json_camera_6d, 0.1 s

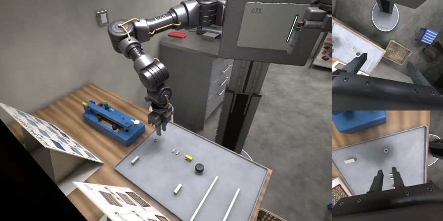R -21 90 847, 2 77 64, 60 -52 61, 26. L 463 -189 603, 2 77 64, 95 17 -24, 110. Camera 714, -2 -77 -64
{"right": {"position": [-0.021, 0.090, 0.847], "rotation": [-0.800, -0.368, 0.474, 0.599, -0.520, 0.609], "gripper": 0.026}, "left": {"position": [0.463, -0.189, 0.603], "rotation": [0.296, -0.612, 0.733, 0.955, 0.170, -0.243], "gripper": 0.110}}

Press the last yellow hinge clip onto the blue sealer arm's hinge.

{"right": {"position": [0.036, 0.127, 0.829], "rotation": [-0.800, -0.365, 0.476, 0.599, -0.519, 0.609], "gripper": 0.026}, "left": {"position": [0.463, -0.189, 0.603], "rotation": [0.296, -0.613, 0.733, 0.955, 0.171, -0.242], "gripper": 0.110}}
